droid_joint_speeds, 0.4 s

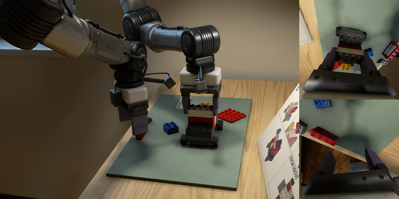R joints 63 36 -116 112 50 -64 40, 335 -147 82, 0 0 -100, 78 -62 0, 80. L joints 24 -10 -35 74 6 -99 -42, 478 -43 100, 0 -1 -100, -98 -20 0, 63. Torso joints 497. Base. Camera 842 -959 537, -45 81 -38, 88 47 -6

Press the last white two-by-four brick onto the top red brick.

[0.00, 0.00, 0.00, 0.00, 0.00, 0.00, 0.00, 0.15, 0.00, 0.00, 0.00, -0.01, 0.00, 0.01, 0.00, 0.47, 0.000, 0.000, 0.000, 0.000]
